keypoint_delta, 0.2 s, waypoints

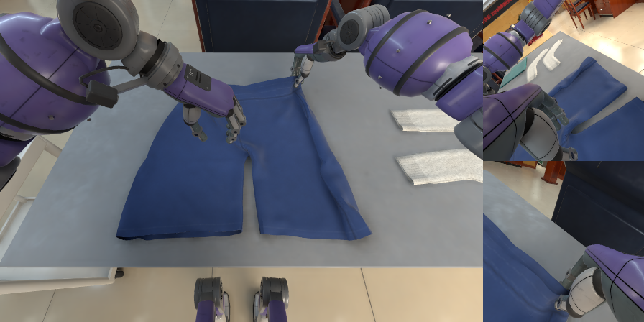R 164 391 506, -15 99 -5, -32 0 95, 0, tips 14 38 124, 22 49 125, 3 48 126, -12 47 122. L -49 303 231, 0 100 0, -100 0 -1, 36, tips 15 -21 124, 21 -73 125, 4 -72 125, -13 -72 122. Base. Head 0 60. Camera 1190, 0 87 50, 100 0 0

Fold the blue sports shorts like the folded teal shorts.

R498498500504501496502501504t508544473i495473485m502485491r500501500 L524506464499499507498499491t500500500i499500500m500500500r500500500 E500499
